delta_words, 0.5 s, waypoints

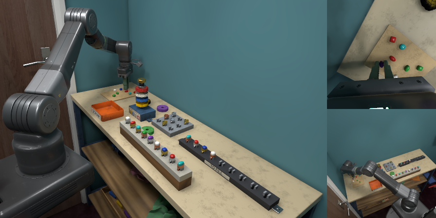R -200 518 1350, 0 100 0, -24 0 -97, 13. Base. Camera 541, 1 43 90, 100 -3 0

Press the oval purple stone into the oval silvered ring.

R right 3 up 24 near 3 close 13 B500500500
